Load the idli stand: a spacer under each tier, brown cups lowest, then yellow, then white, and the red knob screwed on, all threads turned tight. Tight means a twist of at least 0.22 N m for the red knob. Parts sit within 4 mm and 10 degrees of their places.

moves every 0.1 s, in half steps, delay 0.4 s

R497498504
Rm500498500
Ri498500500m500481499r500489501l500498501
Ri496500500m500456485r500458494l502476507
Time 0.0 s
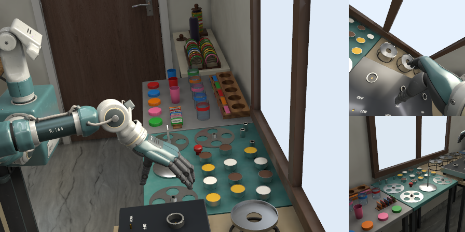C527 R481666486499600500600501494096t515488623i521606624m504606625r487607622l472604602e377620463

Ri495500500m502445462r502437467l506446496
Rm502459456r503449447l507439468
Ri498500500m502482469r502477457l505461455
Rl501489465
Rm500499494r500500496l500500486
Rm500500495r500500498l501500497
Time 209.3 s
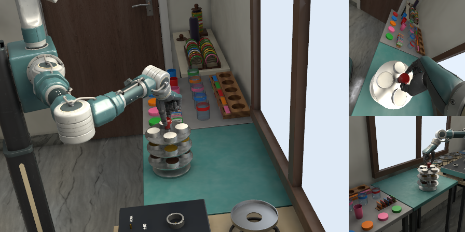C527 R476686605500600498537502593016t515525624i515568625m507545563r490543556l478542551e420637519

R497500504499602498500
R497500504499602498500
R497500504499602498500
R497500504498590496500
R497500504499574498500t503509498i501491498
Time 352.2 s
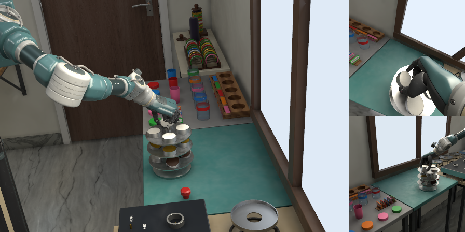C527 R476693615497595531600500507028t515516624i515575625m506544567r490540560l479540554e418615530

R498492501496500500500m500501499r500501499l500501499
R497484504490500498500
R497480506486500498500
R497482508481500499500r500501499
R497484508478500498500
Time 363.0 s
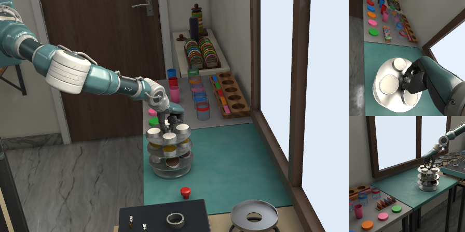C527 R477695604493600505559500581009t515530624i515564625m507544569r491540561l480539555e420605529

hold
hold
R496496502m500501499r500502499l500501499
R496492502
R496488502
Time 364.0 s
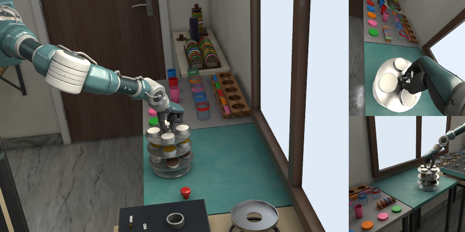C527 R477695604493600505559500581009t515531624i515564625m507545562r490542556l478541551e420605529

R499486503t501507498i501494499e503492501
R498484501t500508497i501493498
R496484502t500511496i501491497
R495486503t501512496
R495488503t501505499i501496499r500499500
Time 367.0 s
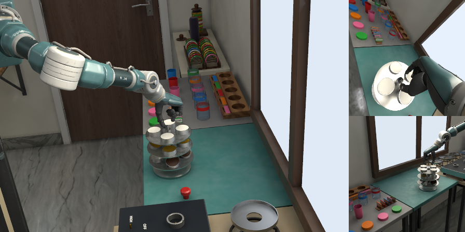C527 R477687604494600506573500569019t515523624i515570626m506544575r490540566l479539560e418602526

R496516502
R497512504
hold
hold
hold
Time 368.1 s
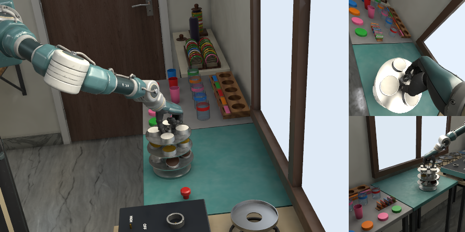C527 R477695604494600506573500568018t515524624i515570626m506544575r490540566l479539560e420605528

Rt501511497i502489496m500500498r500500498l500501498
R496500500t502520494i503483493m500500497r500500497l501500497
Rt502521493i503482493m500500497l501500497
Rt502521494i503481493m500500497r500500497l501500497
Rm500500497r500500497
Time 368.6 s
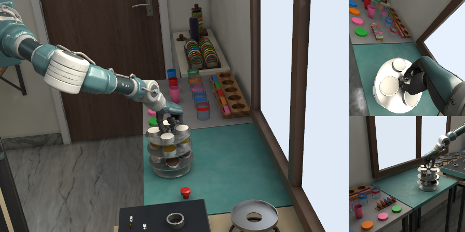C527 R477695605494600506573500568012t515526625i515563626m506544574r490540566l479539560e420605528

Rm500500497r500500497l500500498
Rm500500497r500500497l500500498
hold
Ri503480493m500500497r500501497l500501498
hold
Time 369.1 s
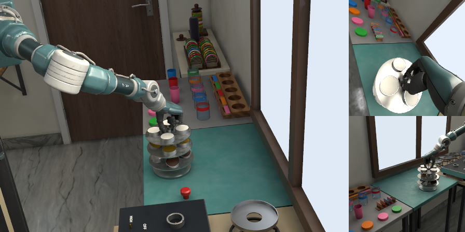C527 R477695604494600506573500568009t515529624i515562625m506544570r490540562l479539555e419605528

Rm500500497l500501498
Rt501513496i503486495m500500497r499501498
Rt500508498i501491498l500501499
Rm500501498l500501499
Rt501512497i502488496r500502499
R496500502i502486496
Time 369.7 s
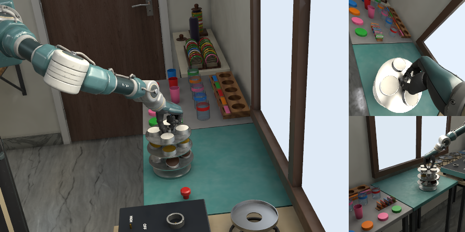C527 R477695604494600506573500568009t515529624i515563625m506544565r491541558l479540552e419605528

Rt501513497
hold
hold
hold
Rt501515496i502485495
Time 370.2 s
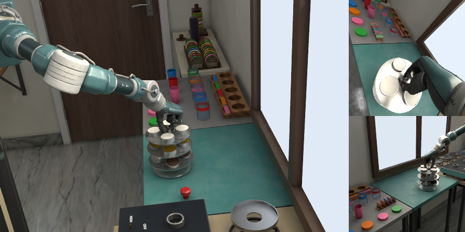C527 R477695604494600506573500568010t515528624i516563626m506545562r490543556l478542551e419605528

Rt501516495
hold
Ri503484495
R496498502
hold
hold
R496496502
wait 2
Rt502516495i502483494
R495494503
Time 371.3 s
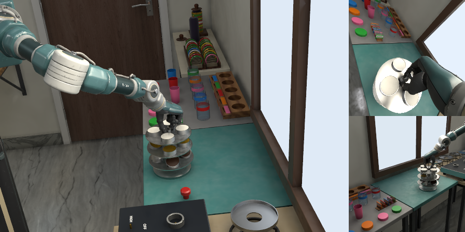C527 R477695604494600506573500568010t515529624i516563626m506545562r490543556l478542551e419605528

hold
R496492502t502519494i503480493
Rt503523492i504477491
Rt503526491i505474489
R497494504t504529489i506471487
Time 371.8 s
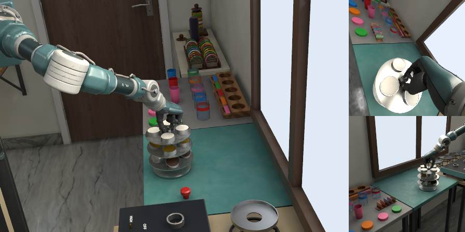C527 R477695604494600506573500568010t515529624i515563626m506545562r490543556l478542551e419605528

Rt504530487i506469485
R496494505t505531486i507468484
hold
Rt505531487i506468484
hold
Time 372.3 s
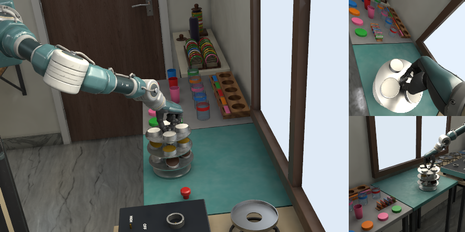C527 R477694604494600506573500568008t514530624i515562625m506545562r490543556l478542551e419605528

hold
Rt508524490i505472486
Rt507517492
hold
Rt504492505i498509503m500499512r500497510l501498509
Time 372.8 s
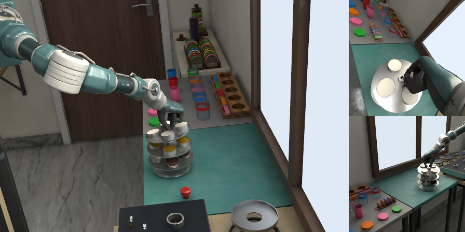C527 R478693604495600507574499568000t511545619i517551622m506545562r490543556l478542551e419604528

Rt505494506i498510503
Rt505495505
Rt505498501i501495498l500500502
Rt504498500m500500499r500500499l500500499
Rm500500498r500500498l500500498
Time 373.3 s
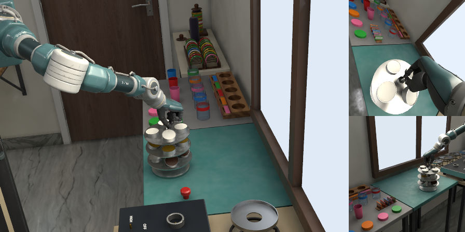C527 R477693605495600507573499568000t510545620i517554624m507544568r490541561l479540555e419604528

Rm500500497l500500498
Rr500501498
Rl500500499
hold
hold
hold
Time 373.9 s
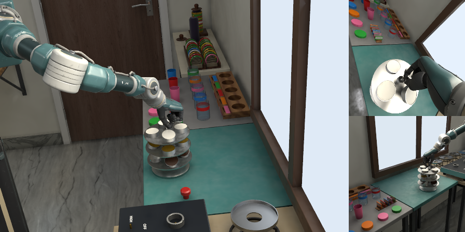C527 R477693605495600507573499568000t512545621i517556624m506544572r490540564l479539558e419604528

hold
hold
hold
hold
Rt503498501i500496499
hold
hold
hold
Rt503498501
hold
hold
Ri501497499
hold
hold
hold
hold
Rt503497501
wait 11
Rt503498501
hold
hold
hold
hold
hold
hold
hold
hold
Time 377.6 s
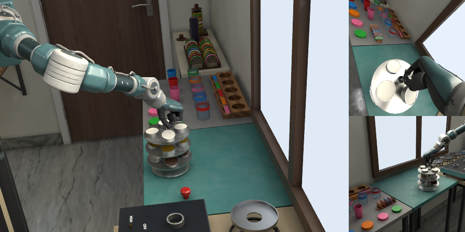C527 R477693605495600507573499568000t512545621i517555624m506544571r490541563l478539557e419604528

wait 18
Rt503497501
hold
hold
hold
hold
hold
hold
Rt503498501
hold
hold
hold
hold
R493504499
R496502500t503496502i500499500r500500501
R496498500498500501500t502492503i499503501m500500502r500500502l501500501
R496496500t501489503i499505501l500500502
R496490500m500500502r500500502
R496482497t501490502i499504501m500500502
R499474494500502500500t501489501i499509501r500499501l501500501
R500470487501506502500t500487500i499513500r500499501
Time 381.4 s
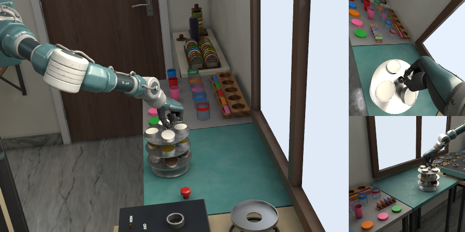C527 R478692605494600506573500568000t514543622i517556625m506544571r490541563l479539557e419604528

R500472482507518505500t500485500i499517500
R499476473512532510500t500484500i500517500
R499484469518544513500i500512500
R498486465523552513500
R498490465523550510500
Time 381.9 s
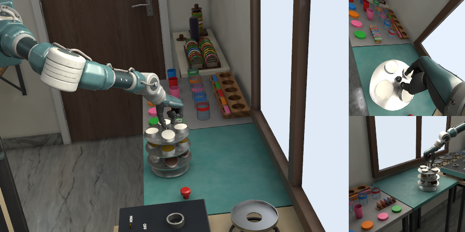C527 R478688603494600506574500567015t515525625i515567626m507544574r490540566l479539559e418602526

R496492466520544508500i500500499
R496498471514530504500
R495502473508518503500
R496504484503508501500
R498502492
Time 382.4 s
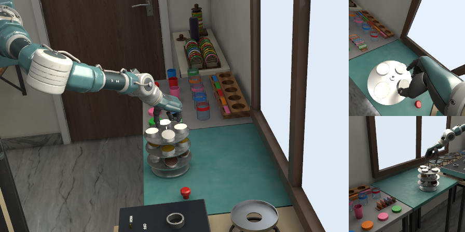C527 R478683595490596525593500536039t515510625i515584626m507544574r490540566l479539560e410601520

hold
R496498502500500500500
hold
hold
hold
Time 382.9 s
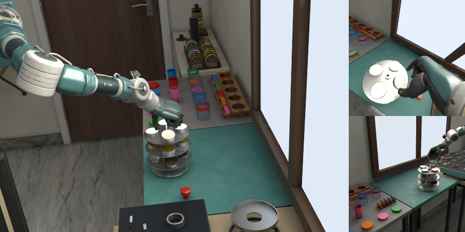C527 R478684590492594533598501521039t515509625i515584625m507544574r490540566l479539560e406600517

R496502502
R497506504499500503500
R496510505500500504500
R496510505
R496510505
R496510505
R496510505e506496503
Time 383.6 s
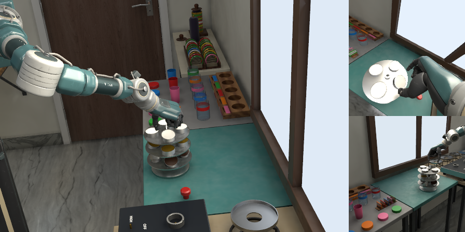C527 R478684590492594533598501521039t515509625i515584625m507544574r490540566l479539560e406600517

R496510505
R496510505
R496512505
R495512503
R497510504
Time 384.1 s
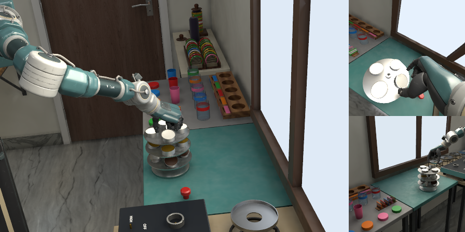C527 R478687591490594533598503521039t515509625i515584625m507544574r490540566l479539560e408601518

R496510505
R496510505
R496510505
R496510505
R496510505
